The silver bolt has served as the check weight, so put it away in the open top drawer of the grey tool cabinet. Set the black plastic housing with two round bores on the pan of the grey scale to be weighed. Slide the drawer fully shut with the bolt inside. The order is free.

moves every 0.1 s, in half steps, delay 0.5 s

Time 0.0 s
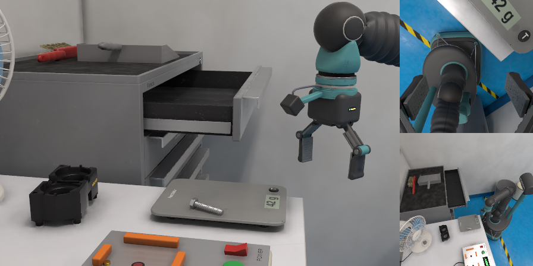C514 R552559440500600500444500583096e640530467

hold
R500494500
R500482500e500482500
R500464500e500464500
R500452500e500454500
R500448500e497456499
R500452500e497458499
R500460500e500458500
R500466500e503458501
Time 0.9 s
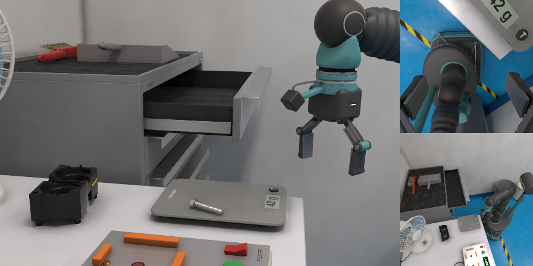C514 R552556440500600500444500583096e640528467

R500476500e503464501
hold
hold
hold
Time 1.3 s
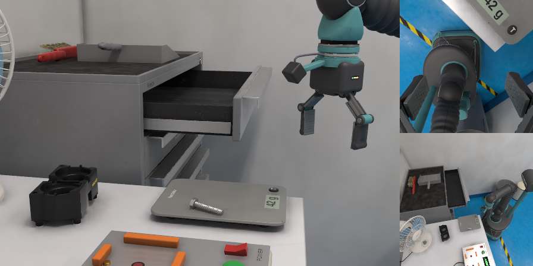C514 R552546440500600500444500583096e640519467

hold
hold
R488500498500508500500
R474502493500518500492
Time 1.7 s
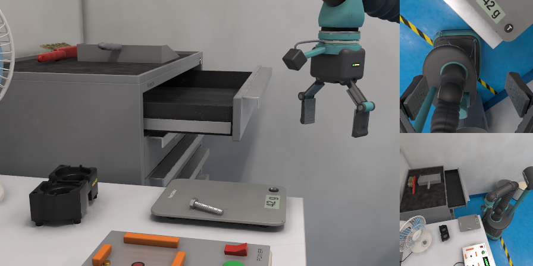C514 R552542440500600500444500583096e640512467

R459506489500526500500
R450506488500534500480
R445506487500538500500
R443506486500540500472
R442506484500540500500
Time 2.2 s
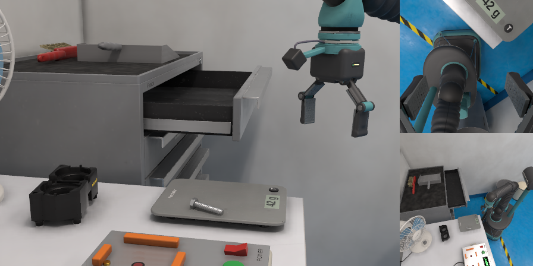C514 R551542440500600500445500584096e639512467

R442506484500538500486
R442506484501538502500
R442506484501540502485
R442508484498540501500
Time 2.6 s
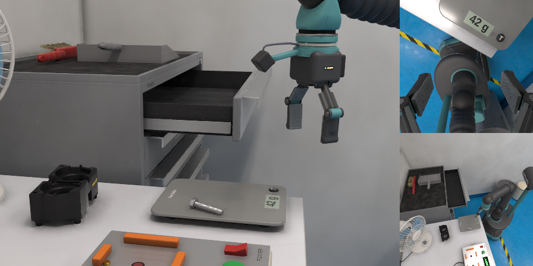C514 R541543437500600500466500594079e630511464

R443508486498540501500
R443506486501538502500
R444506484501538502500
R445506486500538500500
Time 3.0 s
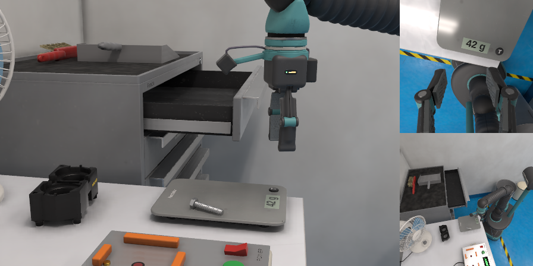C514 R529544434501600500495500600053e618511460

R450506488500534500500
R461504490500526500500
R475502493499516503500
R488502496499508503500
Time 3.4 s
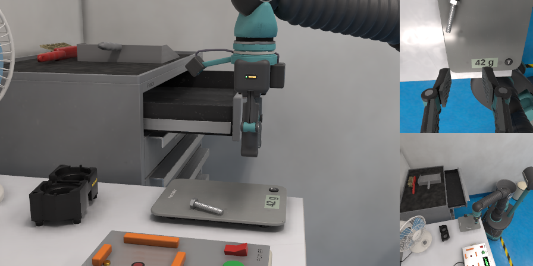C514 R517546431500600500524500597042e606513457

hold
hold
hold
R496516501
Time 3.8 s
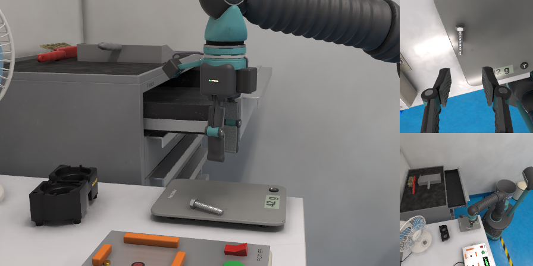C514 R506547428501600500547499588042e595516454

R492534501
R486552503
R484560504500502500500
R486556503
R492546501
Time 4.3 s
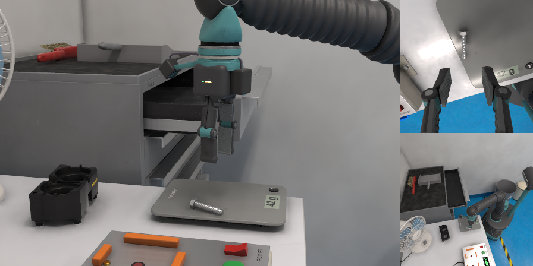C514 R505547428500600500550500587042e594516454

R496538501
R498534501
R498528501
R500524500
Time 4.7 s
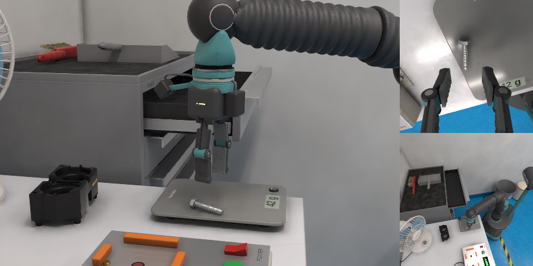C514 R502557428500600500551500586042e594516454

R500514500
hold
R500500500
R500500500500500500460
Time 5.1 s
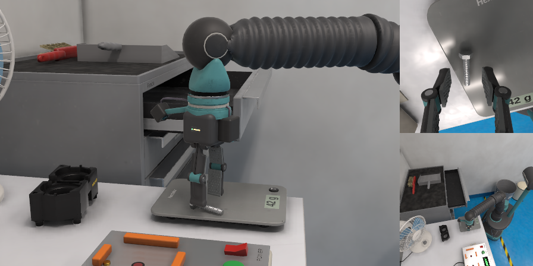C514 R501566429500600500551500586042e594516454

R500500500500500500460
R500500500500500500460
hold
R500498500500500500465
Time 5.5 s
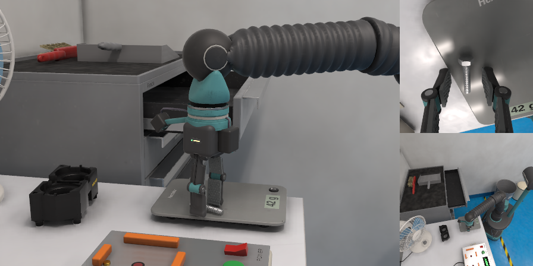C514 R501570429500600500551500586042e594516454

hold
hold
hold
R500498500
R500484500
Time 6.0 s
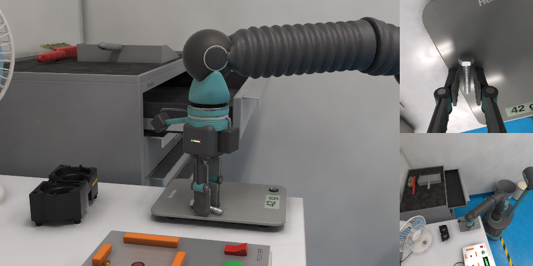C514 R501570429500600500551500586010e594516454

R501464502
R500440506
R500426511
R499424513
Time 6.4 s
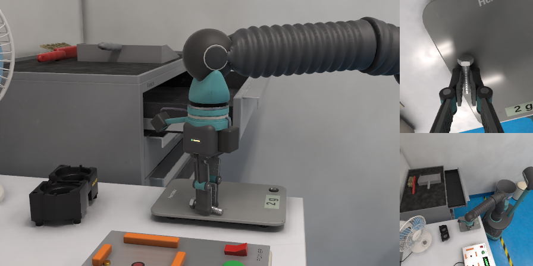C514 R501569429500600500551500586009e594516454

R500430515
R500448511
R500466506
R500484504
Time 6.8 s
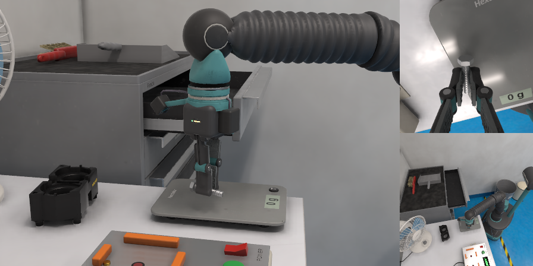C514 R501560429499600500551500586009e593517454

hold
R500500500
hold
hold
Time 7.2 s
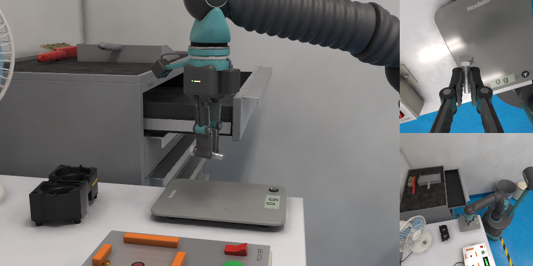C514 R501547432500600500551500586009e591517454

R499492520
R498482544501500502500
R498472570501500504500
R498466585502500506500
R498462598502500506500
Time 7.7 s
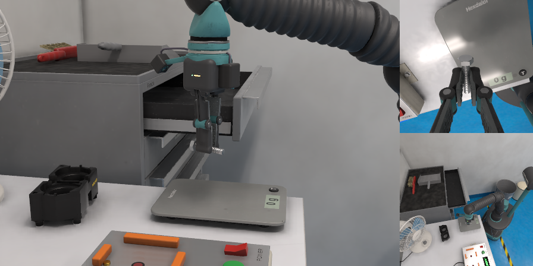C514 R501546432500600500551500586009e590518454

R498462602504500505500
R499464604505500507500
R497468605505500507500
R498470607504500505500
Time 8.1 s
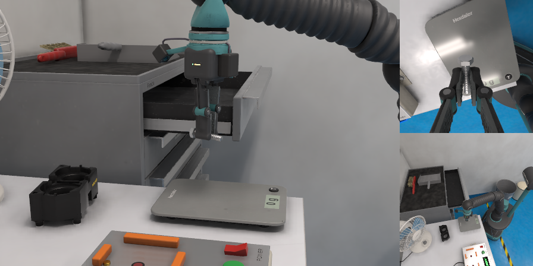C514 R500541443498600500551501586009e591517456

R496472607504500505500
R498474607505500507500
R498476607505500507500
R498480607504502505500
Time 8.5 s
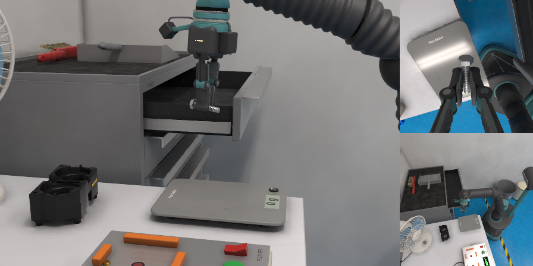C514 R500534465493600502551502586009e591517462

R498486607504502505500
R497504605503500501500
R498524596499500498500
R497556574496500491500
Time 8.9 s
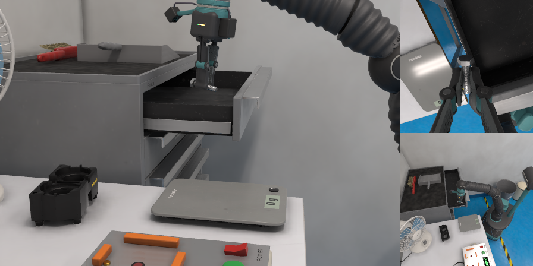C514 R500528487489599504550502586009e588518469

R501574551494500485500
R501576530496500484500
R502562514497500486500
R500546506497500493500
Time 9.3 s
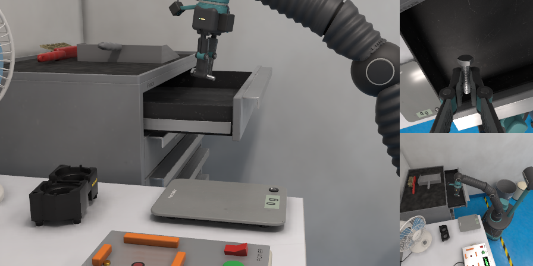C514 R499527510487599505551502586009e583521477

R500538504499500496500
R503532501499500498500
R502528499500500500518
R502516499500500500500
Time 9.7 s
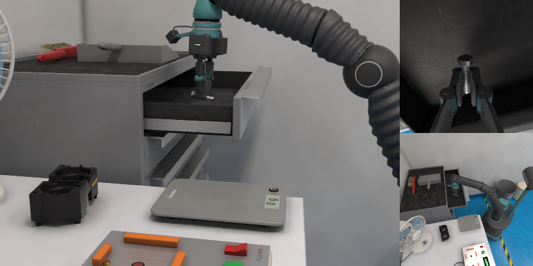C514 R499541519497600501551501586009e581523483

hold
hold
hold
hold
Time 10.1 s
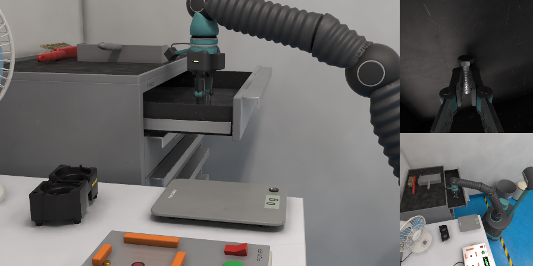C514 R499550520500600500551500586009e582523482

hold
hold
R500478500
R500452500501498502500
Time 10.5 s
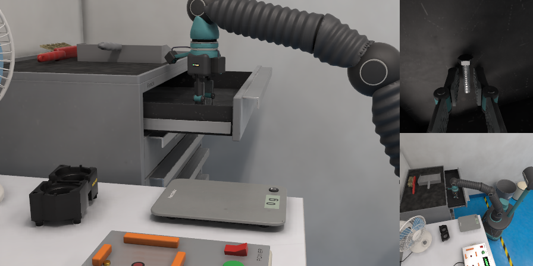C514 R500551520500600500551500586026e583522482

R504424499504494509500
R512406497506488519500
R532408498507484523500
R551424499507482523500
R577452499508482520500
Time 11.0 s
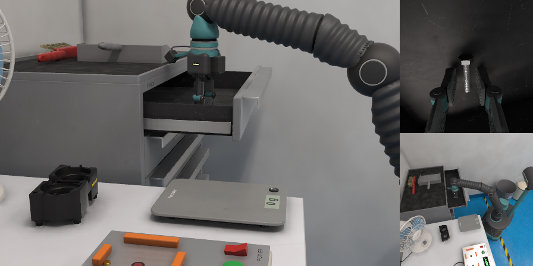C514 R500549520500600500551500586027e582522482

R599476499507482517500
R611492497505482513500
R611500497504482511500
R609504497506482510500
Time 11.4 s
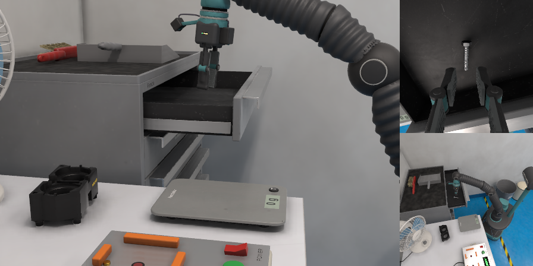C514 R503531520489599503544502590027e585521482

R599510499506484510500
R575532500506488509500
R548552500504494505500
R522552500
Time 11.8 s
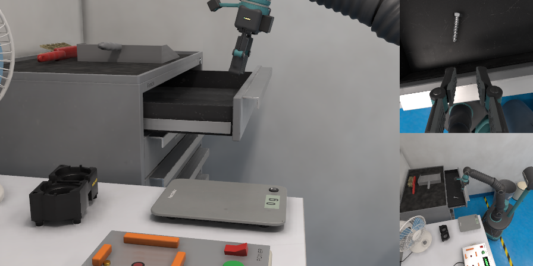C514 R522525520475597505531503595027e609513472

R506540500
R498522501
hold
hold
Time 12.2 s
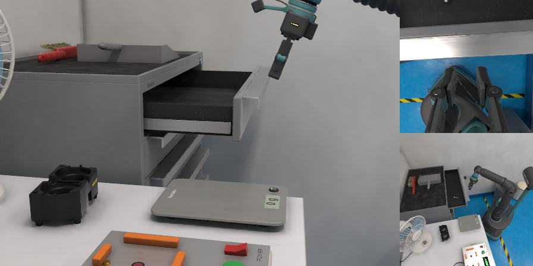C514 R542528519467594506520501598027e630511459

R500500500500498500500
hold
hold
hold
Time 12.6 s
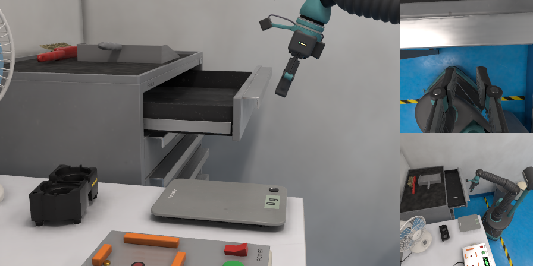C514 R545537519466594506519500598027e634512455

R484500504
R466500507
R454502510
R452500509
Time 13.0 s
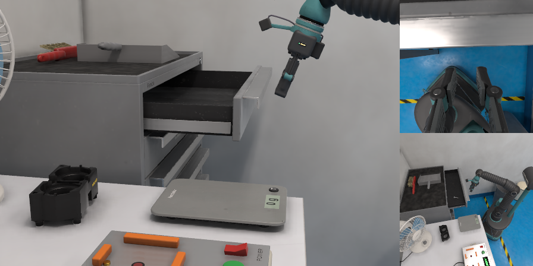C514 R545537519466594506518500598027e634512455

R442500510
R425500513
R418500516
R413500515
R412502516
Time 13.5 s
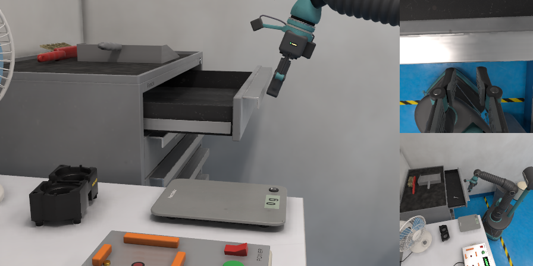C514 R539537521466594506518500598027e630511459

R410502517
R412502516
R413502515
R428502514
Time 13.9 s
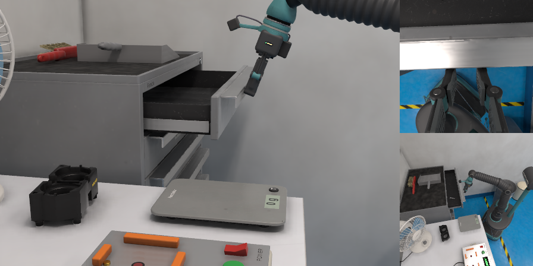C514 R525537523467594506518500598027e620511467

R444502510
R457500506
R465500505
R470500506
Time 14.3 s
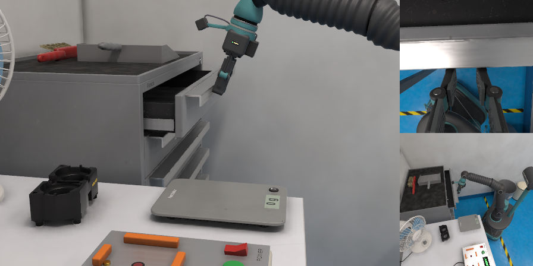C514 R507537527467594506518500598027e604514475

R475500503
R486502502500500500500
R496500501
hold
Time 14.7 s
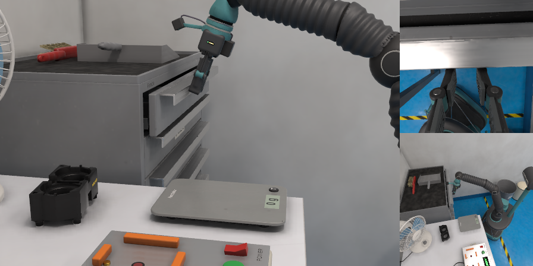C514 R495537529467594506518500598027e592518481

hold
hold
R516494487
R531490470
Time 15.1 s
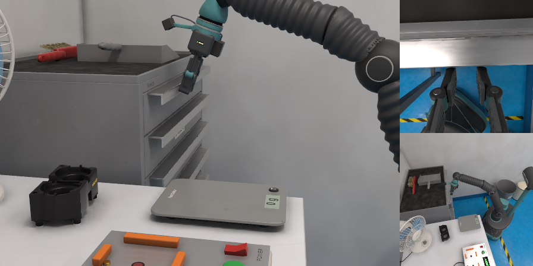C514 R490537530466594506518500598027e587521483

R540488443500498500500
R533494422
R516502405499496498500
R496510398499494498500
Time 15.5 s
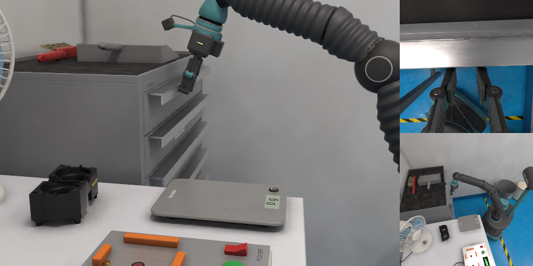C514 R490537530466594506518500598027e587521484

R480516396499494498500
R474516396499494498500
R466518399499494498500
R462516401499494498500
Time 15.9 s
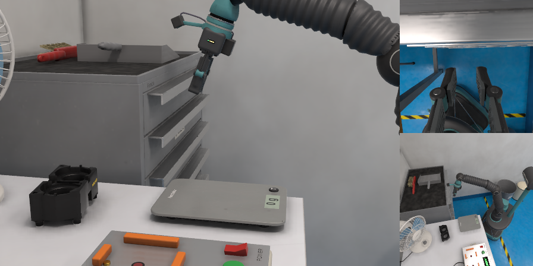C514 R496536519466594506518500598027e597516476

R457516403
R453516405498494501508
R448518407498494501500
R443516411499494498518
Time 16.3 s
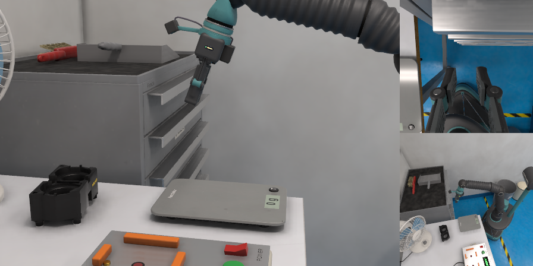C514 R493539497467594505514500599027e600514470

R438516415499494498500
R434514417498494501527
R429514421498496501500
R427516426500496500500
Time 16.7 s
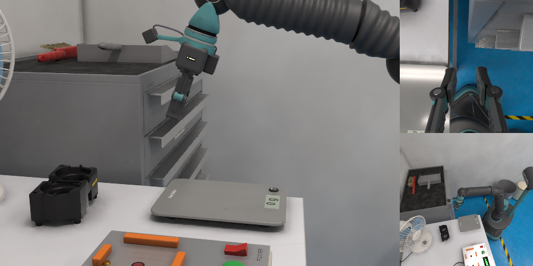C514 R484542476468595504510499599027e595516466

R427514432500496500500
R431510441498496501500
R445508460
R464506474
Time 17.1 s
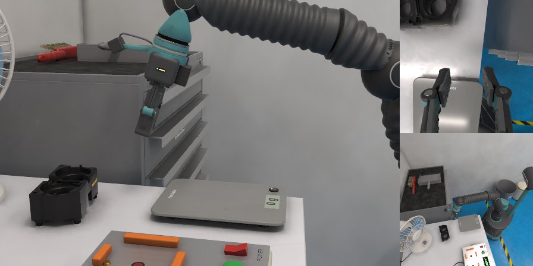C514 R471545458469595502506500600051e581521461

R483500490
hold
R500498500
hold
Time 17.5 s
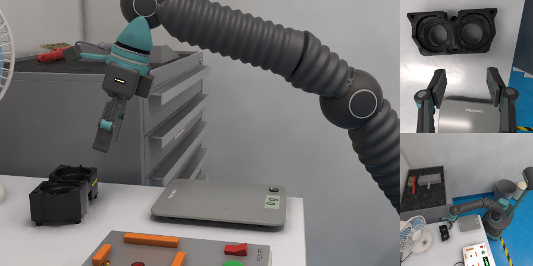C514 R456548443469595501503500600054e561534454

hold
R486514502
R468530502501500502500
R455550501500502504500
